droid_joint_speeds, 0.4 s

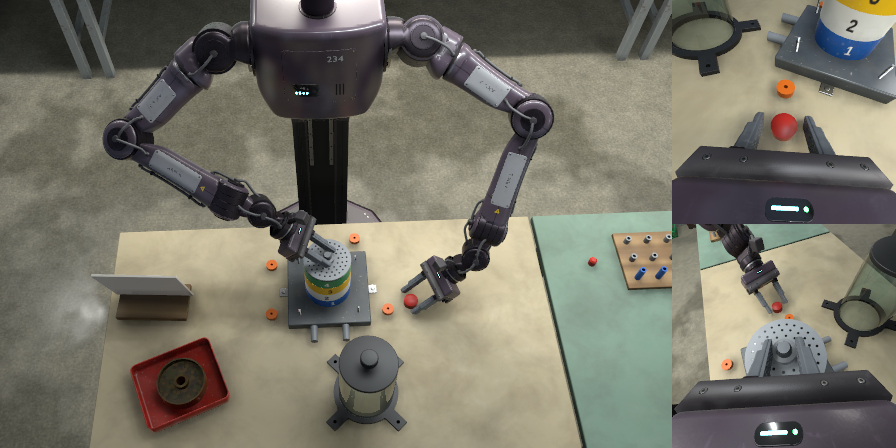R joints 32 51 -62 118 -37 -14 -130, 404 4 183, 23 73 -64, 95 -30 0, 31. L joints 54 59 -110 81 -4 28 -136, 447 216 20, 24 -73 -64, -95 -31 0, 54. Torso joints 810. Base. Camera 1251 -11 1643, -54 2 -84, 4 100 0

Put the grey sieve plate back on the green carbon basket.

[-0.01, 0.00, 0.00, -0.01, 0.01, 0.01, -0.01, 1.00, -0.01, -0.01, 0.00, -0.01, 0.00, 0.00, 0.00, 0.51, 0.000, 0.000, 0.000, 0.000]
